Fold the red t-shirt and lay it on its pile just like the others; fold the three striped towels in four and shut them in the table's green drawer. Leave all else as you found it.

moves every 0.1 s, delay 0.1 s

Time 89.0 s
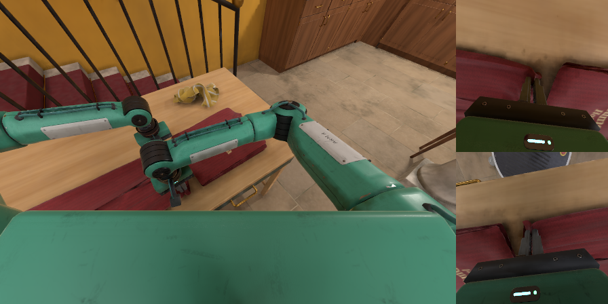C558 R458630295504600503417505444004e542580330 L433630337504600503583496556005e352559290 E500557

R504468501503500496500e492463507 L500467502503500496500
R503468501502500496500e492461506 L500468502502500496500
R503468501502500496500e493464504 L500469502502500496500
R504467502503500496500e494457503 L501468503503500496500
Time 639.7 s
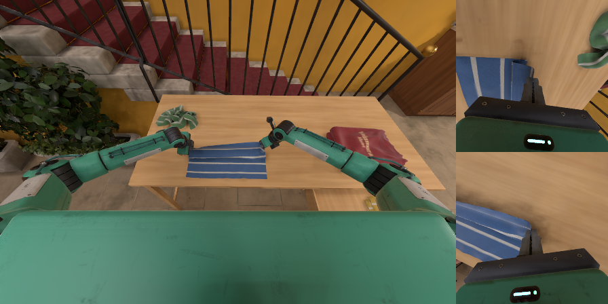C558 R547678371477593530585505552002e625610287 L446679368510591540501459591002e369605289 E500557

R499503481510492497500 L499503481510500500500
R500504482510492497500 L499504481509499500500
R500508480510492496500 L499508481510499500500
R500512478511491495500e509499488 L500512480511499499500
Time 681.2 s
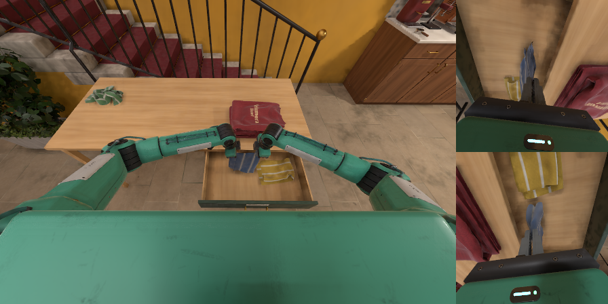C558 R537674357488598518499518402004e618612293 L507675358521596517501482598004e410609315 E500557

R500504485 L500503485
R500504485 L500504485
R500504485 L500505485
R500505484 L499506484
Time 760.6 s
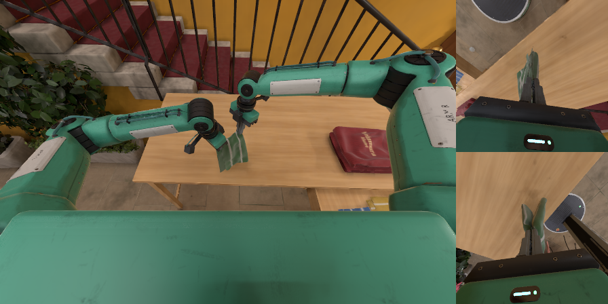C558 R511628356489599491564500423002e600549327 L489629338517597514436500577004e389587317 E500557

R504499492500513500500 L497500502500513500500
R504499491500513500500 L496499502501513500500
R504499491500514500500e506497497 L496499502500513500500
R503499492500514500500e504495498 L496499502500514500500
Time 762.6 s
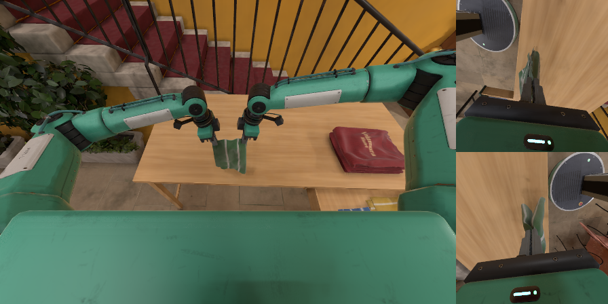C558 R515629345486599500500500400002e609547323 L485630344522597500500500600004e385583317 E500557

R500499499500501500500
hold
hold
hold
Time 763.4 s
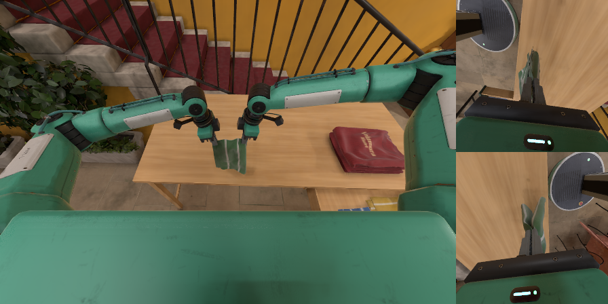C558 R515629345486599500500500400002e609547323 L485630344522597500500500600004e385583317 E500557

hold
hold
hold
hold
B500499500
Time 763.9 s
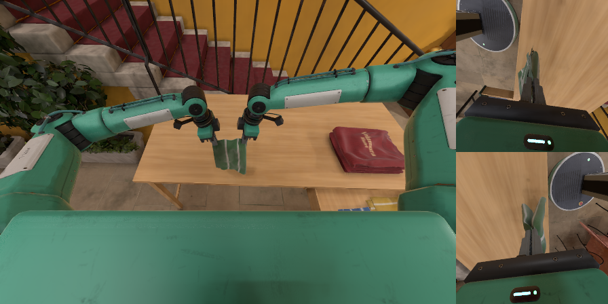C558 R515629345486599500500500400002e609547323 L485630344522597500500500600004e385583317 E500557

B498495500
B495489500
B492482500
R503499497 B489475500
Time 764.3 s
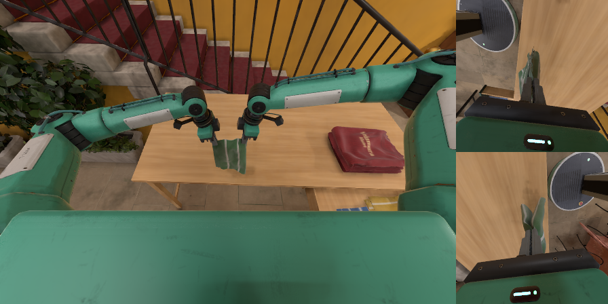C558 R515629344486599500500500400002e609547323 L486630344523597500500500600004e385583317 E500557

B487469500
R503499498500500500500 B485463500
B482458500
B480453501
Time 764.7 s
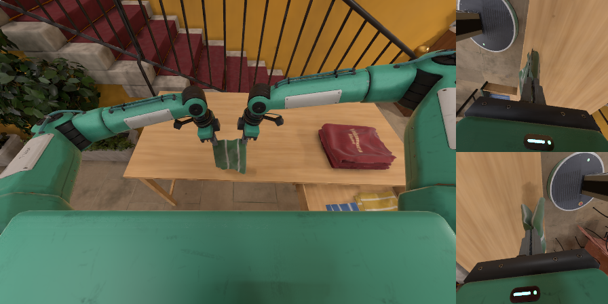C558 R515629344486599500500500400002e607547324 L486630344522597500500500600004e383583318 E500557

B478448500
R501499498 B476444500
B475441500
B474438500
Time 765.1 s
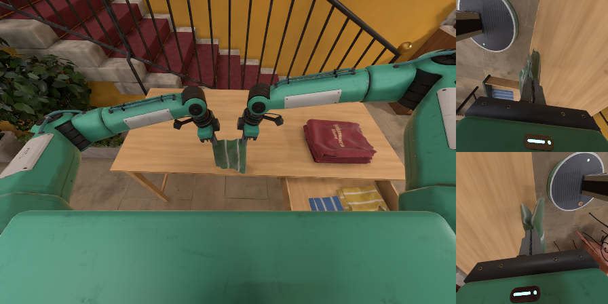C558 R515629344486599500500500400002e606547324 L486630344522597500500500600004e382583318 E500557

B473436500
B473435501
B472434501
B472435500
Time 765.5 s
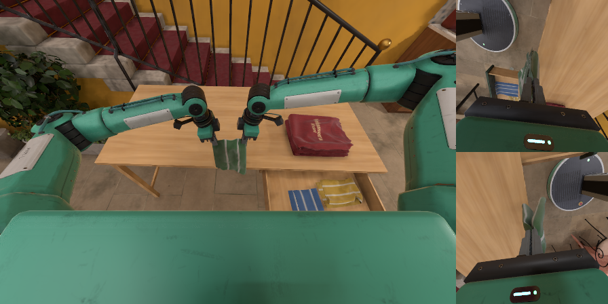C558 R514629344486599500500500400002e605547324 L485630344522597500500500600004e381583319 E500557

B472435500
B474437500
B474439500
B475442500
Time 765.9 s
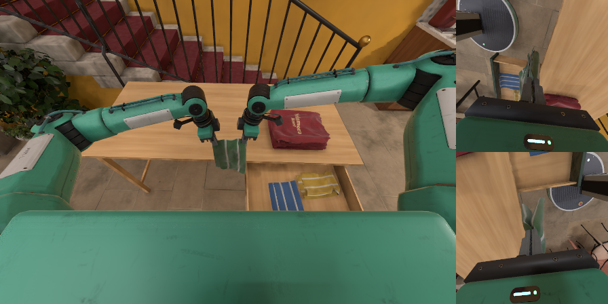C558 R514629345486599500500500400002e608547323 L485630345522598500500500600004e384583317 E500557

B477446500
B479450500
B481454500
B483459500
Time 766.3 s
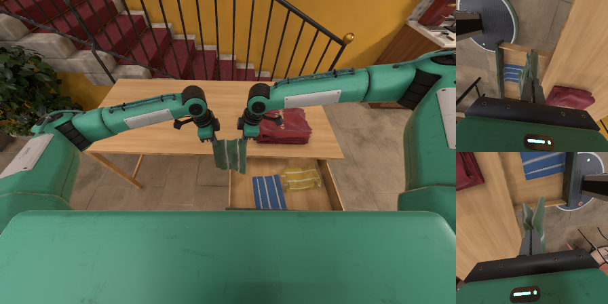C558 R514629345486599500500500400002e608547323 L485630345522598500500500600004e384583317 E500557

B485465500
B488471501
B490477500
B493484500
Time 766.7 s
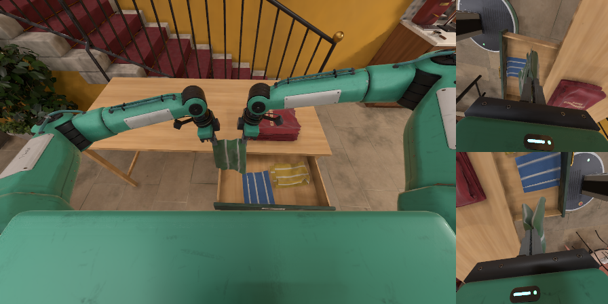C558 R514629345486599500500500400002e607547324 L485630345522598500500500600004e383583318 E500557

B496491500
hold
hold
hold
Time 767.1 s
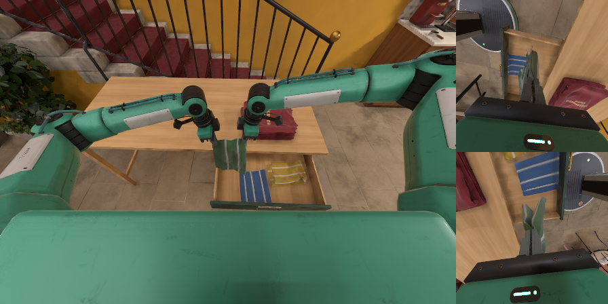C558 R514629345486599500500500400002e608547323 L485630345522598500500500600004e384583317 E500557

hold
hold
hold
hold
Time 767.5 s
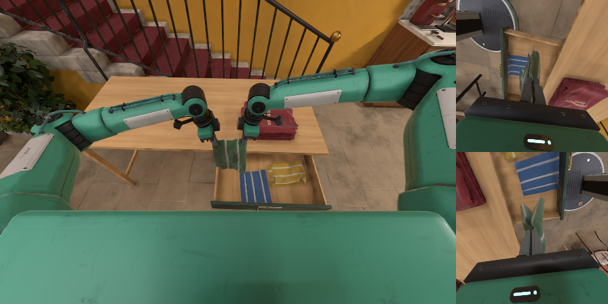C558 R514629344486599500500500400002e609547323 L485630344522597500500500600004e385583317 E500557

hold
hold
hold
hold
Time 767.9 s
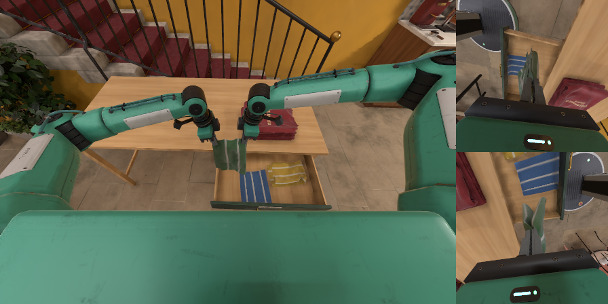C558 R515629344486599500500500400002e609547323 L485630344522597500500500600004e385583317 E500557

hold
hold
hold
hold
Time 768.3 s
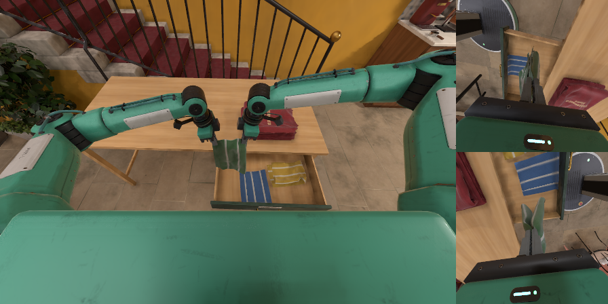C558 R514629344486599500500500400002e609547323 L485630344522597500500500600004e385583317 E500557

hold
hold
hold
hold
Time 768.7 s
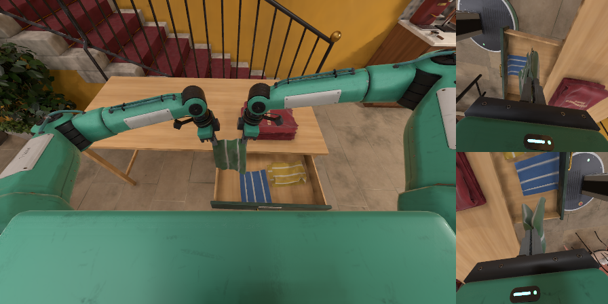C558 R514629344486599500500500400002e609547323 L485630344522597500500500600004e385583317 E500557

hold
hold
hold
hold
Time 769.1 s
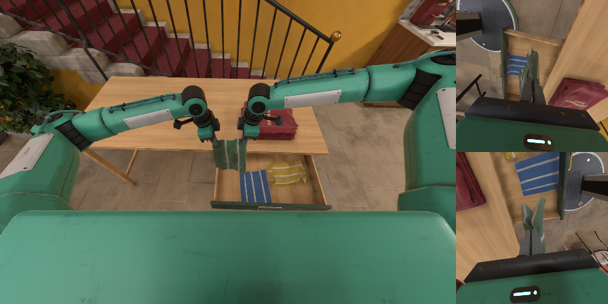C558 R514629344486599500500500400002e609547323 L485630344522597500500500600004e385583317 E500557

hold
R503509508503500500500 L503509509503501500500
R506519518507501500500 L505518519507501500500
R507523523508502500500 L507522523508501500500
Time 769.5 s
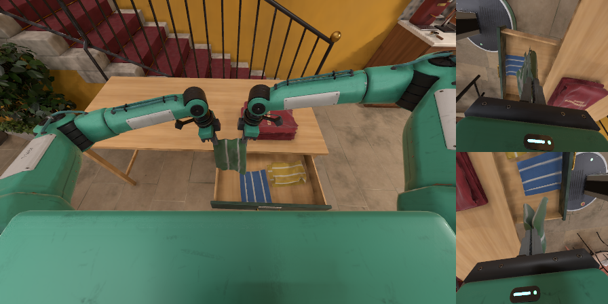C558 R515632347486599503500503400002e609548323 L486633348522597503501497600004e386583317 E500557

R507522522508501500500 L507521524508501499500
R507522522508501499500 L506521523508502500500
R506522520508501499500 L505521521508501500500
R503523514507501500500e495511503 L504523515508500499500e505507500
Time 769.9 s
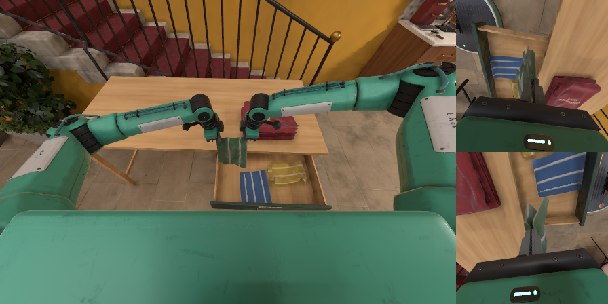C558 R518643358487598516498516401002e608555323 L489644359522596514502485599004e390588318 E500557

R501524509507501500500 L502524509507500499500e503511497
R501525505506500500500 L500524506506500500500
R501525505506500500500 L500526505506500500500
R501526505506500499500 L500525506506500500500
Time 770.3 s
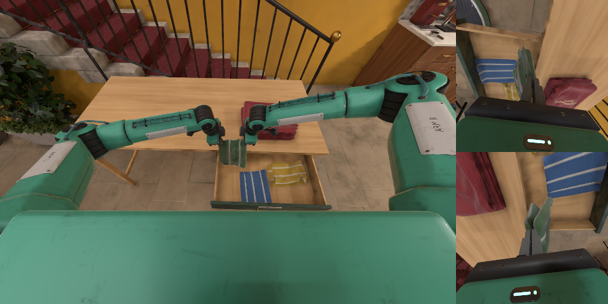C558 R519653362487596523497523403002e607559324 L490654363523595522502477597004e391592317 E500557

R500525506505500500500 L500525506505500500500
R500520506504500500500 L500520507504500500500
R501516506 L500516507
R501514507 L500514507
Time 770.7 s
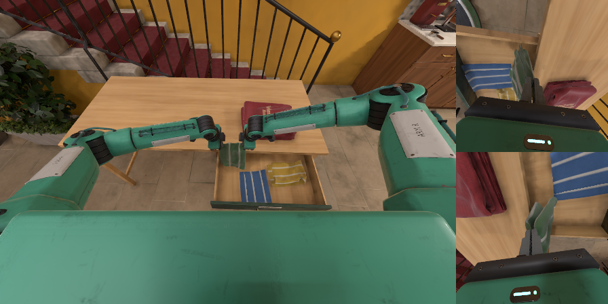C558 R519663365487595529498529404002e604566324 L490664366523593528502471596004e392597315 E500557

R501514507 L500514506501500500500
R500514507501500500500e493506502 L500514506
R500514506 L500514507
R500514506501500500500 L500514507501500500500
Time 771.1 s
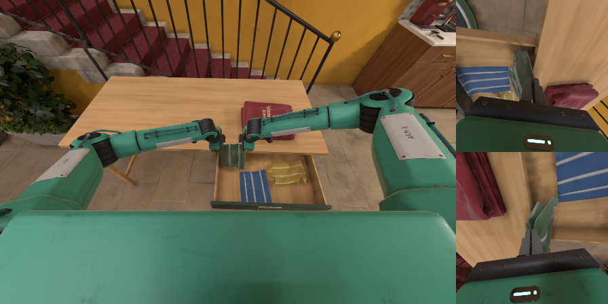C558 R519671369487594530498530405002e601571325 L490672370523593528502470595004e395601314 E500557

R500513505 L501513506
R500509498 L500509498
R500505490500500500500 L499504490
R500502486 L499502486500500500500
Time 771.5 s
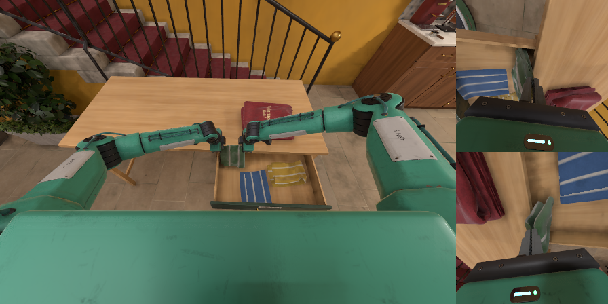C558 R519675369487594530498530405002e600574325 L490676370523593529502470595004e397603313 E500557

R500502485499500500500 L500502485499500500500
R500503486 L500503486
R500503486499500500500 L500503486499501500500
R500503486499501500500 L499503486
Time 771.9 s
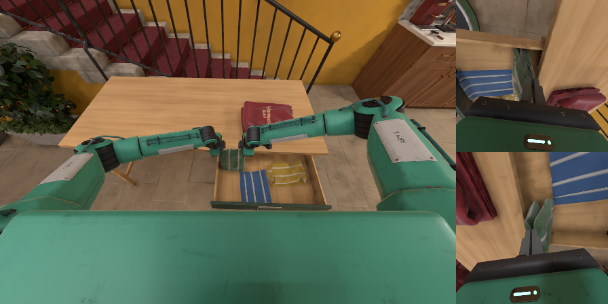C558 R519677364487595529498529404002e601575324 L490678365523593528502471596004e395604312 E500557

R499503486498500500500 L499503485499500500500e498500499
R499504484498500500500 L499504484498500500500
R500506483498500500500e499502500 L499505484498500500500
R500507482498500500500 L500506482498500500500
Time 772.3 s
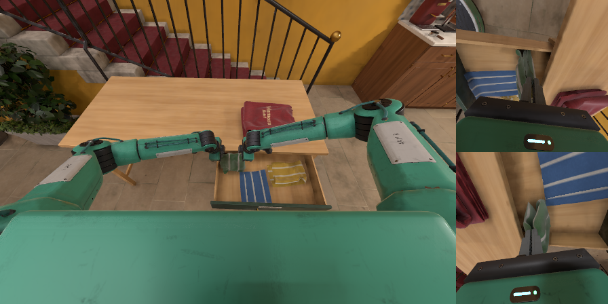C558 R518679357487595527497526404002e602577323 L489680358523594525503474596004e393605311 E500557

R499506482498500500500 L500506482498500500500
R500506482498500500500 L499507482498500500500
R500507482498500500500 L500507482498500500500
R500508482498500500500 L500507483498500500500
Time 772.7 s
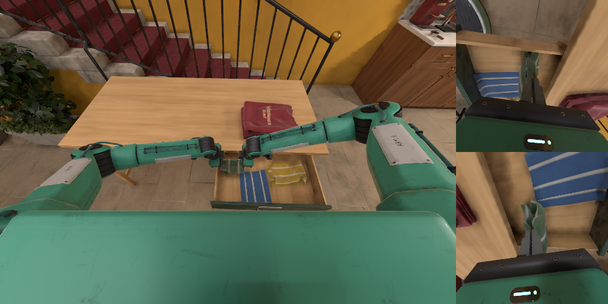C558 R518683349486596523497523403002e603579322 L489683350523595522502477597004e392607308 E500557

R500508483 L500508483498500500500
R499509484499500500500 L499509483
R499509484498500500500 L499509484499500500500
R499509484 L499509485498500500500
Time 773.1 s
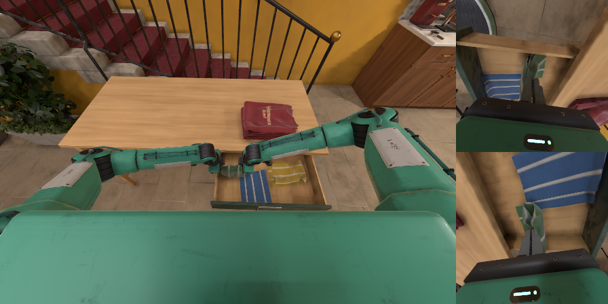C558 R518686343486597521497521402002e603582321 L489687344523595520502479598004e391609306 E500557

R500508485499500500500 L500508485
R500505490499500500500 L500505491
L500501496
hold
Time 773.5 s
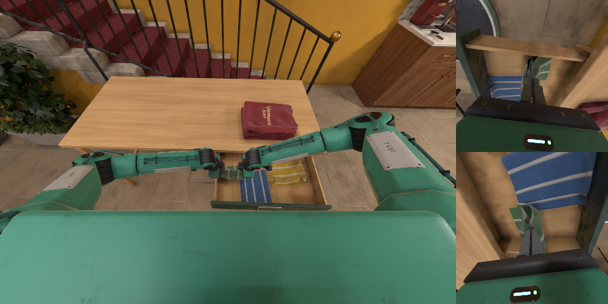C558 R518689339486597519497519402002e603585320 L489690339523596518502481598004e391612304 E500557

hold
hold
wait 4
R499505493 L500505494
R499510487e496505500 L500510488499500500500
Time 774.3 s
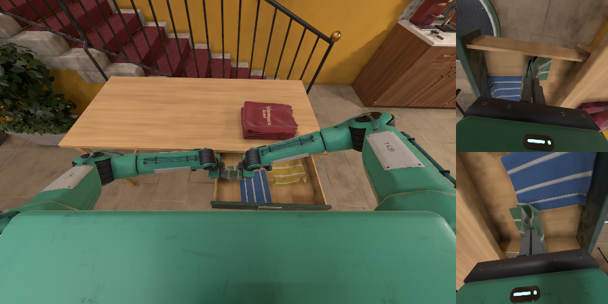C558 R518689338486597519497519402002e603585320 L489690339523596518502481598004e391612304 E500557

R500512485499500500500e496508499 L499512485
R500512485 L499512486499501500500
R500513486499500500500 L500513486
R500513486 L500512486499500500500
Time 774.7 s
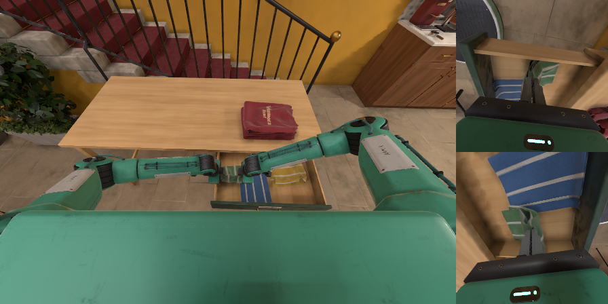C558 R518695332486597518497518402002e602589319 L489696333523596516503482598004e391614301 E500557

R500512485499500500500 L500512486
R500512485 L499512486
R500512486499500500500 L499512485499500500500
R500512487 L499513486
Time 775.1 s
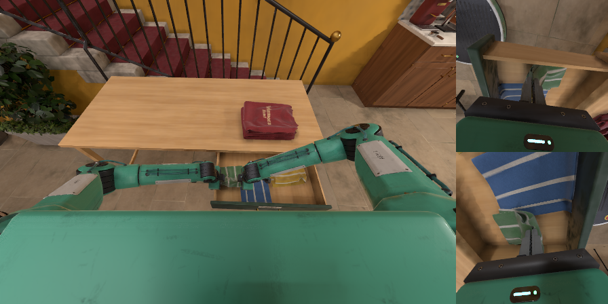C558 R517701326486598516497516401002e602595317 L489702327523596515502484599004e391618297 E500557

R500512487 L500513487e503504497
R500512488499500500500 L500512489
R500512489 L500511490499500500500
R500512490 L500512489
